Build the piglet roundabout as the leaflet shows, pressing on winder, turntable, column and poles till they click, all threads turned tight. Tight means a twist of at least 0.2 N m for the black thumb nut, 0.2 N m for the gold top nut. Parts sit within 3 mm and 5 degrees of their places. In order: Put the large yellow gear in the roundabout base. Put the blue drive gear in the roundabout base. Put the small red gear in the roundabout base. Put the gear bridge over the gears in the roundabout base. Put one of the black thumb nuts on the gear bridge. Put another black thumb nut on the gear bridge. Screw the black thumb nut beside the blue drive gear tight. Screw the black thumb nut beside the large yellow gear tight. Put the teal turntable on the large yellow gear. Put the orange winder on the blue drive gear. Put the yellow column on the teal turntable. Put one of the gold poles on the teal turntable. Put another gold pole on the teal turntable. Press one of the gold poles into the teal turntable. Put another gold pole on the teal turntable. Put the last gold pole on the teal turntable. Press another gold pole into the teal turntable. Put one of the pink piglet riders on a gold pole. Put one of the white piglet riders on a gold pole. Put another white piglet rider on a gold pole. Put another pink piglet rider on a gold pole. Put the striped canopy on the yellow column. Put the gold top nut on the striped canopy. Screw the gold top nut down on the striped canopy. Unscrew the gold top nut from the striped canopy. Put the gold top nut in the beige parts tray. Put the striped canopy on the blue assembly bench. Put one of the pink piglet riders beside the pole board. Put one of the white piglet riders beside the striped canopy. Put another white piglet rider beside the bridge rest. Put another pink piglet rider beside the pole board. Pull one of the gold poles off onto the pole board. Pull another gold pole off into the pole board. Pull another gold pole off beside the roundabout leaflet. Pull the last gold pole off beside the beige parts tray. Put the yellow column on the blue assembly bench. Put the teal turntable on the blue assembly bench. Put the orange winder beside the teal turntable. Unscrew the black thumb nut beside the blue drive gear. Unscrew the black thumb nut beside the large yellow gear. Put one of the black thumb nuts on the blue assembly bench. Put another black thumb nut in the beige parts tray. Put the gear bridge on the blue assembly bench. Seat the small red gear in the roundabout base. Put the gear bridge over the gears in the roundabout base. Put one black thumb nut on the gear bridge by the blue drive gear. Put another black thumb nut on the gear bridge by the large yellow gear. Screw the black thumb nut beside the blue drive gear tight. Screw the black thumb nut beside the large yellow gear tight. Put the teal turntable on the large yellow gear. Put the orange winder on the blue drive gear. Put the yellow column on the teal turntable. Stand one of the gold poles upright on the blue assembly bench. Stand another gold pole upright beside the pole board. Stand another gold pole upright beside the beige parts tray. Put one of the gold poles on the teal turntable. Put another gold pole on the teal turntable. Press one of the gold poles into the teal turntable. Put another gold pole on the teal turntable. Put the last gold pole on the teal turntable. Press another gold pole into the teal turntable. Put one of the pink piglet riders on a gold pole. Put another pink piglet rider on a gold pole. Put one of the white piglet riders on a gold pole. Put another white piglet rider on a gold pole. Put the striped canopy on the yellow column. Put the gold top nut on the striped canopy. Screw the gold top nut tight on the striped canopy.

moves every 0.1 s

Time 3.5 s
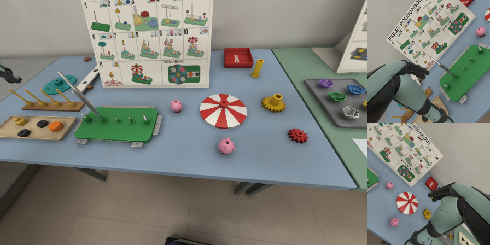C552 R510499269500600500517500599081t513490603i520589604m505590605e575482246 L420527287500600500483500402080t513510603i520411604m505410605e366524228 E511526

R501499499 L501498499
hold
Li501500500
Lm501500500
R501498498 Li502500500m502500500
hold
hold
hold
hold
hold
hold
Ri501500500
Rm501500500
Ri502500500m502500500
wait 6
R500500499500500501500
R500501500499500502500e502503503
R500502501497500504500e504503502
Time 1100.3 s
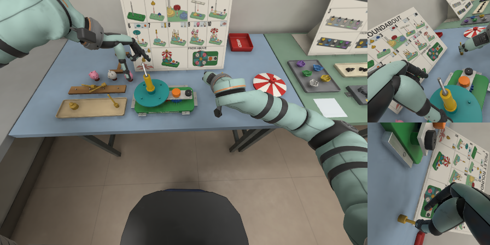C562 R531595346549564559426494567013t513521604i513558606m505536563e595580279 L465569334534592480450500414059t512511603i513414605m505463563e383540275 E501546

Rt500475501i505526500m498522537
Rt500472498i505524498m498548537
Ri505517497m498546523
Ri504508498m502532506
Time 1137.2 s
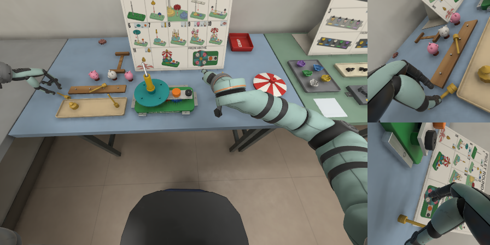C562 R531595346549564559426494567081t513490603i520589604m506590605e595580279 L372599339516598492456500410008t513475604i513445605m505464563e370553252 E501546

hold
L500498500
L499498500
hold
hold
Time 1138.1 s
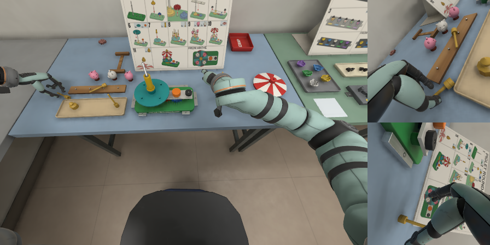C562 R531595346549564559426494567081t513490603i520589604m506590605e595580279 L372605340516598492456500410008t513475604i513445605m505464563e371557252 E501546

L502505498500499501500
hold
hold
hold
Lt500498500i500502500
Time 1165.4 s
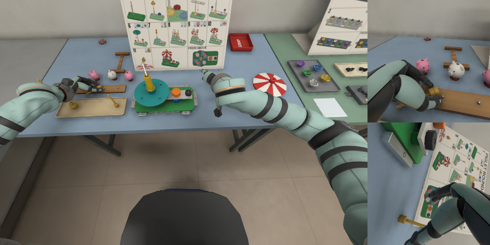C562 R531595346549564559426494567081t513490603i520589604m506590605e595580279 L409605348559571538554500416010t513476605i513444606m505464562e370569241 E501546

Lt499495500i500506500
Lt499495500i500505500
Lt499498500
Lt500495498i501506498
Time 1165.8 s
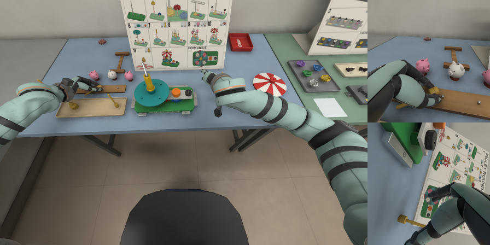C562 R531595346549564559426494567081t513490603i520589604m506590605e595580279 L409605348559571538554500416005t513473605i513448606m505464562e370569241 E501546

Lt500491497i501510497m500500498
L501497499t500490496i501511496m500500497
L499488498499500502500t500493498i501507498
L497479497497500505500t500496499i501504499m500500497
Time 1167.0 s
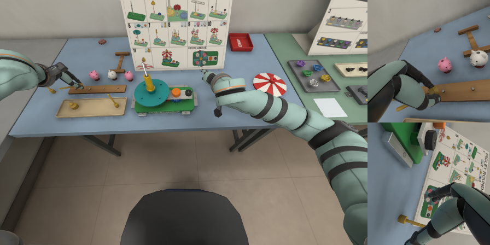C562 R531595346549564559426494567081t513490603i520589604m506590605e595580279 L397596341522597513554500416004t513473604i514449605m506463556e368550247 E501546

L488494493490500516500t501492498i501508498m500499498
L488495492489500516500t501491497i501509497
L488496492489500516500t501490497
L488497493490500516500m500500499
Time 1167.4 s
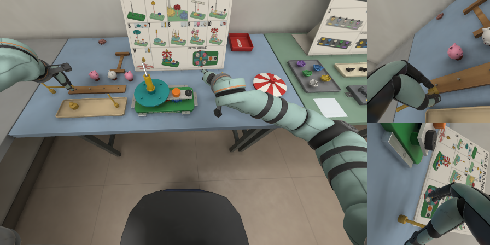C562 R531595346549564559426494567081t513490603i520589604m506590605e595580279 L390594338497600498554499416004t513472604i513449605m506462554e370548252 E501546

L488498493490500516500
L487499493489500516500
L488500493489500516500
L488501493490500516500
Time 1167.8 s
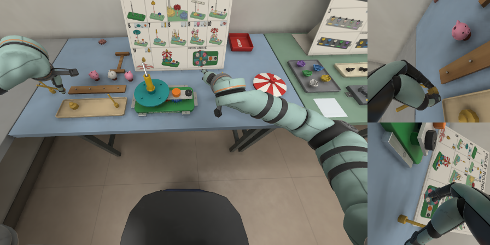C562 R531595346549564559426494567081t513490603i520589604m506590605e595580279 L384594335474595482554499416004t513472604i513449605m506462553e372549256 E501546

L487502492490500516500
L488503492489500516500t500493498i501506498
L488503493490500516500t500494499i500505499
L487503493490500516500t500495499i500504499m500500501
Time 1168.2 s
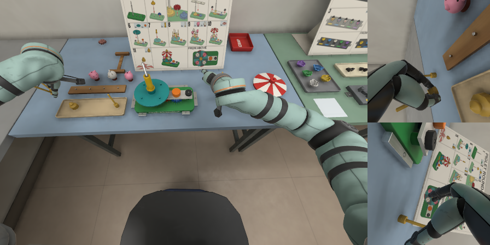C562 R531595346549564559426494567081t513490603i520589604m506590605e595580279 L377596331452582468554499416004t513473604i513449605m506462553e374552260 E501546

L487504492490500516500t501496499m500500502
L488505492490500515500i501505499m500500503
L491508494492500512500t501494498i501506498
L494511495495500508500t500496499i501504499
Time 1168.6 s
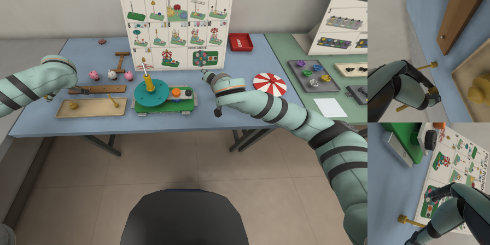C562 R531595346549564559426494567081t513490603i520589604m506590605e595580279 L371599328436564458554499416004t514473604i513449605m506463556e376555263 E501546

L497507497497500505500
hold
Lm500501501
hold
L501499499
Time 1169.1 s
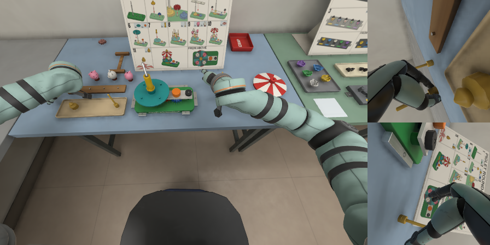C562 R531595346549564559426494567081t513490603i520589604m506590605e595580279 L370601328433560456554499416004t513473604i513449605m506463557e376557263 E501546

L500505498498500501500
L500510498497500502500
L500511499498500502500
L501509499499500501500
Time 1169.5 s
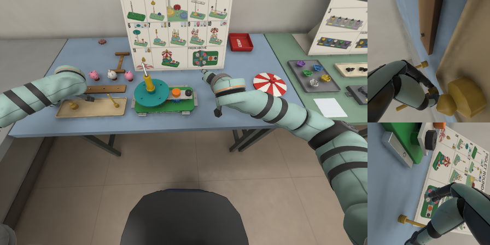C562 R531595346549564559426494567081t513490603i520589604m506590605e595580279 L369605328432557454554497416004t513473604i513449605m506464557e377559264 E501546

L501506499
L501503498
L501501498
hold
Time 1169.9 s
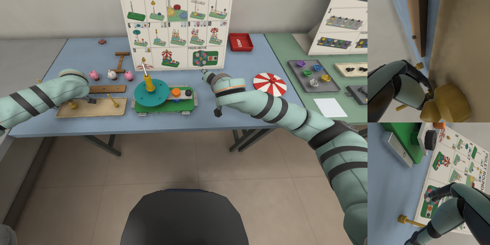C562 R531595346549564559426494567081t513490603i520589604m506590605e595580279 L369607328432557454554497416004t513473604i513448605m506464557e378561264 E501546

Lt500495499i500505499
Lt501494498i501506498m500500499
Lt501495499i501505499
Lt500499500i500502500
Lt500501500i500499500m500500501
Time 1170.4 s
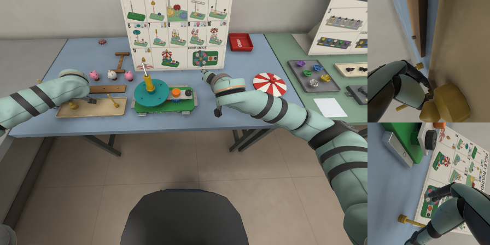C562 R531595346549564559426494567081t513490603i520589604m506590605e595580279 L369607328432557454554497416005t513473605i513448606m506464556e378561265 E501546

L500498499t500502500i500498500m500500501
Lt500502500i500497500
Lt500502500i500497500
Lt500505500i500493500m500500501
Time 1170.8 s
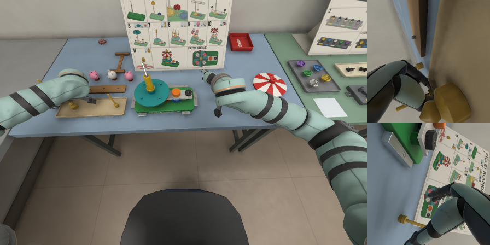C562 R531595346549564559426494567081t513490603i520589604m506590605e595580279 L369607328432557454554497416008t513476605i513446605m506463557e378561264 E501546

Lt500508500i500489500m500500502
Li500489500m500499503
Lm500500504
Li500495499
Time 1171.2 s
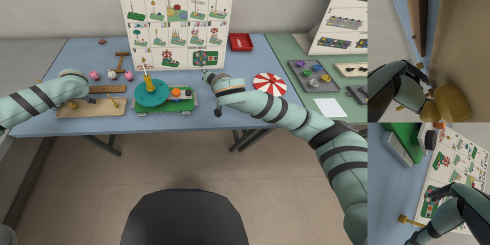C562 R531595346549564559426494567081t513490603i520589604m506590605e595580279 L369607328432557454554497416020t513482605i513435605m506463561e378561264 E501546

Li500498499
hold
Li500503501
Li500504501
hold
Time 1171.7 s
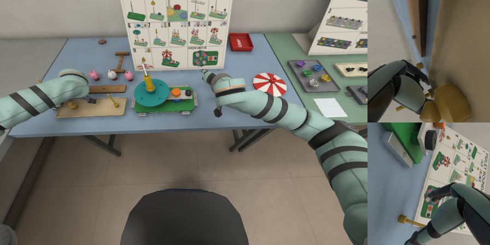C562 R531595346549564559426494567081t513490603i520589604m506590605e595580279 L369607328432557454554497416021t513483605i513436605m506464562e378561264 E501546

Li500503500
Li500502500
L502497500i500502500
L506491503
L511486506
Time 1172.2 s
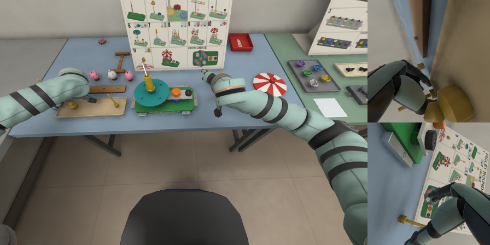C562 R531595346549564559426494567081t513490603i520589604m506590605e595580279 L370606329432557454554497416019t513483605i513439605m506464562e378561265 E501546

L514482507501500499500i500499500
L513480507502500498500i500499500
L509477504505500494500
L504474501508499489500
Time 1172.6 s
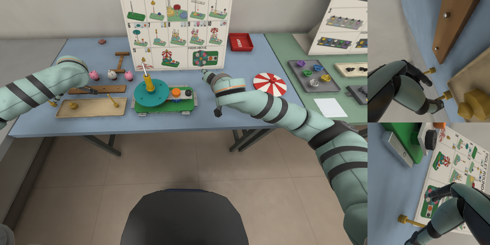C562 R531595346549564559426494567081t513490603i520589604m506590605e595579279 L375598332435562456554498416019t513483605i513438605m506464562e379558267 E501546

L501473499510499486500
L500473499511500486500
L500473498511500486500
L500473498510500486500
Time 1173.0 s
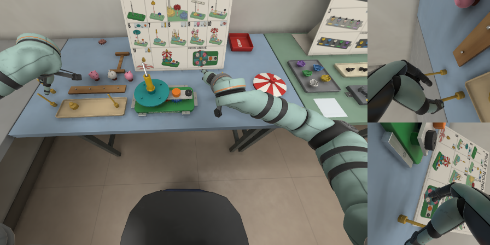C562 R531595346549564559426494567081t513490603i520589604m506590605e595580279 L376588332450581467554499416019t513483605i513438605m506464562e374550261 E501546

L500475499510500486500
L500479499509499488500
L501487498
L501495498501500498500
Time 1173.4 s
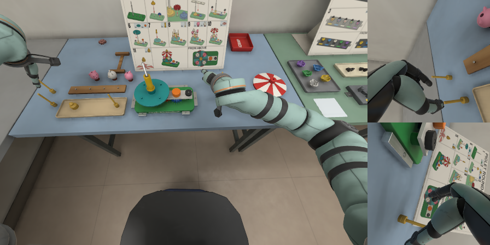C562 R531595346549564559426494567081t513490603i520589604m506590605e595580279 L376580332465591477555500416019t513483605i513438605m506464562e371544255 E501546

hold
hold
hold
Lt500503501i500496501m499500504
L501498499t500511501i502487501m499497519
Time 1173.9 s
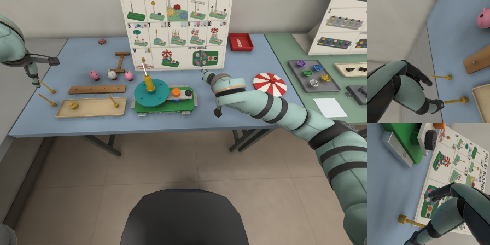C562 R531595346549564559426494567081t513490603i520589604m506590605e595580279 L376580332465591477555500416020t513484605i513437606m506464563e371543255 E501546

Lt500520500i505478500m498479536
Lt500523498i505479498m499454538
Lt500518497i506485497m499454524
Lt500510498m502465508
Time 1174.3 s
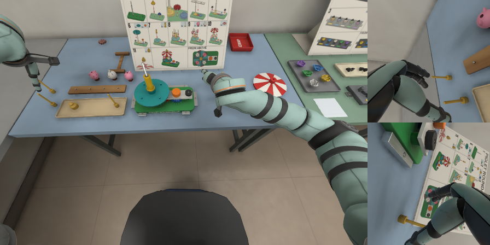C562 R531595346549564559426494567081t513490603i520589604m506590605e595580279 L376580332465591477555500416073t513506604i518414605m503427605e371544255 E501546

Li502497499m502483500
hold
hold
hold
hold
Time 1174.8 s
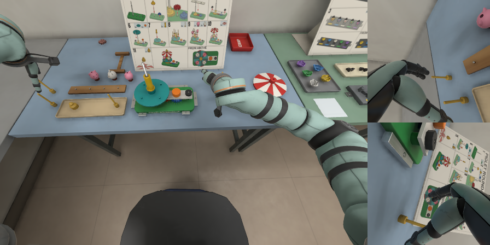C562 R531595346549564559426494567081t513490603i520589604m506590605e595580279 L376580332465591477555500416080t513510603i520411604m505410605e371544255 E501546

hold
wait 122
R502489500498500502500t500501500i500499500m500499500
R503481501495501505500t500506501i500494501m500493500
R504483503492503508500t500511501i500488501m500488500
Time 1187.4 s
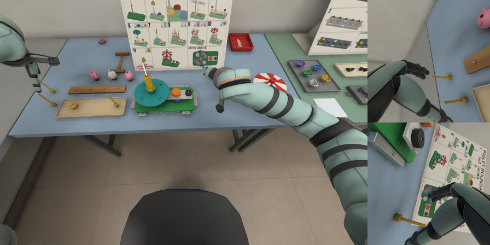C562 R532591346546570555427494568080t513493604i520585605m506586605e595578280 L376580332465591477555500416080t513510603i520411604m505410605e371544255 E501546

R506488506489503511500t500515501i500486501m500488500
R507492507487503513500t500513500i500488500m500488500
R507493506487504513500t500511500i500489500m500488500
R506494506487504513500t500512500i500489500m500488500
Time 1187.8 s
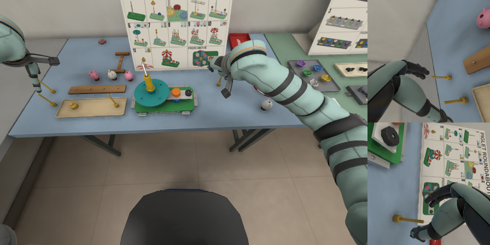C562 R534588349534586537432494574049t513509605i520569606m506570605e596574281 L376580332465591477555500416080t513510603i520411604m505410605e371544255 E501546

R506494506487503513500t500512500i500489500m500488500
R507494506488503513500t500504500i500499500m500499500
R507494506488503513500t500508499i500497499m500497499
R508495506487504512500t500502500i500497500m500497500
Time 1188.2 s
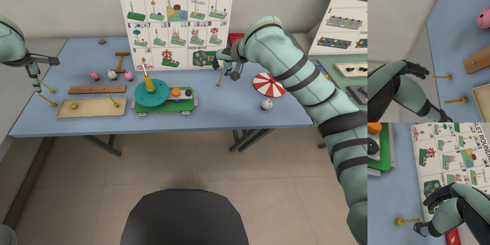C562 R536587351517597518437497578033t513518604i520563605m506564605e597571282 L376580332465591477555500416080t513510603i520411604m505410605e371544255 E501546

R508495506487504512500t500501500i500497500m500497500
R507495506488503512500t500504499i500496499m500496499
R505495505490503511500t500501500i500499500m500499500
R503497502494502507500t500504500i500498500m500498500
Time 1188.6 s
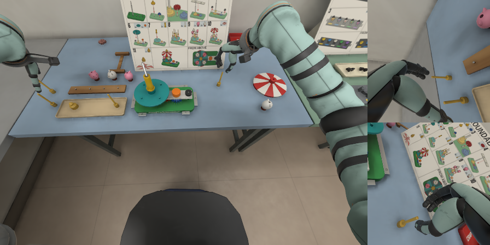C562 R538585354500600500441500581027t513521604i520559605m506560605e597568283 L376580332465591477555500416080t513510603i520411604m505410605e371543255 E501546

Rt500498501i500502501m500501501
Ri501500500m500499500
R501498499m499500500
Rt500499500m500499500
Rm500501500
Ri499500500m501500500
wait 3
Rm499500500
hold
hold
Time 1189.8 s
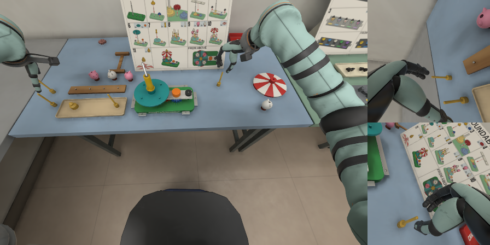C562 R538585354500600500441500581028t513519605i520559605m505560605e597568283 L376580332465591477555500416080t513510603i520411604m505410605e371543255 E501546

R501509498
R501519497
R501523498501500499500
R501524498
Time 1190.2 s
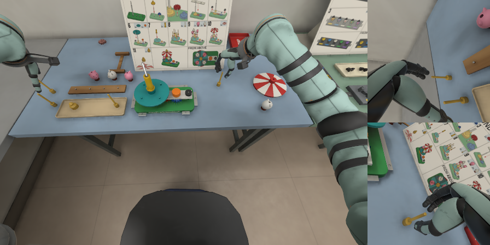C562 R538593353500600500441500581028t513519605i520559605m505560605e597572282 L376580332465591477555500416080t513510603i520411604m505410605e371543255 E501546

R500525498
R500524499
R501519499
R501513499
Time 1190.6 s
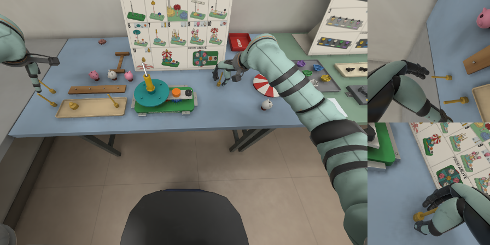C562 R538603353501600501441500581028t513519605i520559605m505560605e596578279 L376580332465591477555500416080t513510603i520411604m505410605e371543255 E501546

R501506499
hold
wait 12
Rt500502500m500499500
Rt500506500i500496500m500495500
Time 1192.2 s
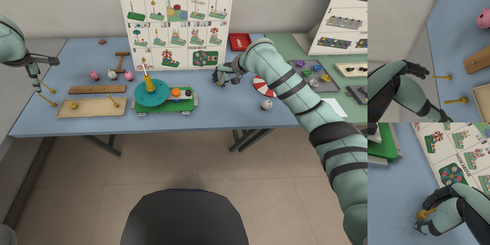C562 R538605353501600501441500581027t513520605i520559605m505559605e596579279 L376580332465591477555500416080t513510603i520411604m505410605e371543255 E501546

hold
Rt500505500i500495500m500495500
Rt500505500i500495500m500495500
Rt500505500i500495500m500495500
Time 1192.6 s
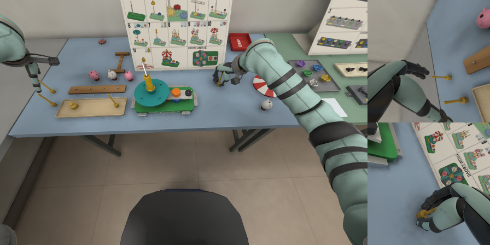C562 R538605353501600501441500581014t513526605i520553605m505553605e596579279 L376580332465591477555500416080t513510603i520411604m505410605e371543255 E501546

Rt500505500i500495500m500495500
Rt500505500i500495500m500495500
Rt500500499i501500500
Rt500506498i500498499m500498499
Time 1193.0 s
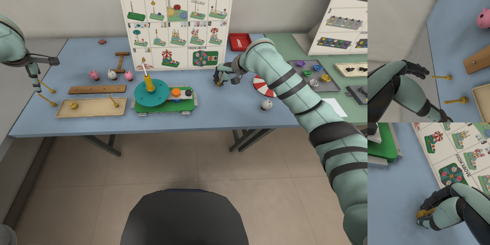C562 R538605353501600501441500581011t513527605i520551606m505549606e596579279 L376580332465591477555500416080t513510603i520411604m505410605e371544255 E501546

Rt501510496i499496498m500497497
Rt501510497m500498498
hold
R500489499m500497499
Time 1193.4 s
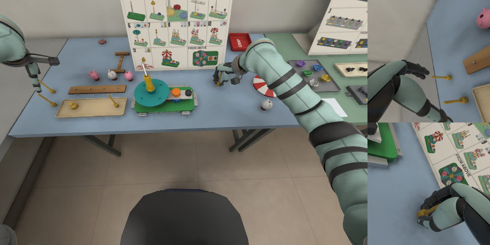C562 R538605353501600500441500581009t513529604i520551605m505550605e596579278 L376580332465591477555500416080t513510603i520411604m505410605e371543255 E501546

R499476498
R484474495500497500500
R465479491500493500500
R454483489500491500500
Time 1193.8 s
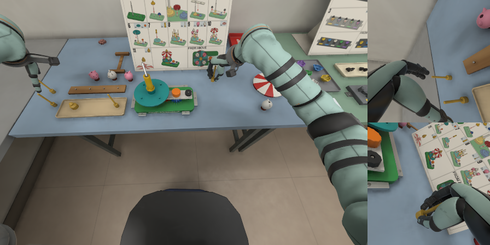C562 R527595351501600501436500577008t513530604i520551605m505549605e593575283 L376580332465591477555500416080t513510603i520411604m505410605e371544255 E501546

R451486488500490500500
R451486487500490500500
R451486487500491501500e466496514
R452486488500491501500e464496513
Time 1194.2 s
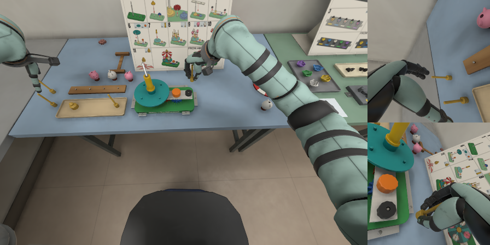C562 R505590346501600501425500567008t513530604i520551605m505549605e581572290 L376580332465591477555500416080t513510603i520411604m505410605e371544255 E501546

R452486488500491500500
R452487488500491500500
R452486488501491501500
R460492489501492501500t501509498i499494499m500497499
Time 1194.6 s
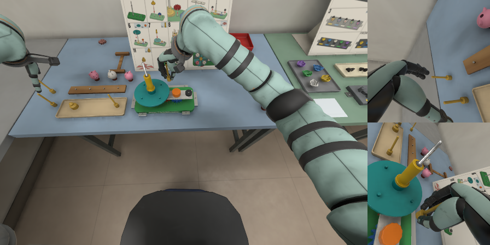C562 R484585341501600501417500556008t513530604i520551605m505549605e565567295 L376580332465591477555500416080t513510603i520411604m505410605e371544255 E501546

R473501492500494501500t501510497i499494498m500496498
R486504495i499493498
R496500498501499500500
R500498499
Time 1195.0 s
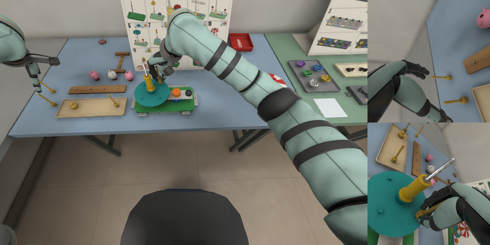C562 R478586340501600501415500552008t513530604i520551605m505549605e559567295 L376580332465591477555500416080t513510603i520411604m505410605e371544255 E501546

Rt502510497
R501498499500500501500
hold
hold
hold
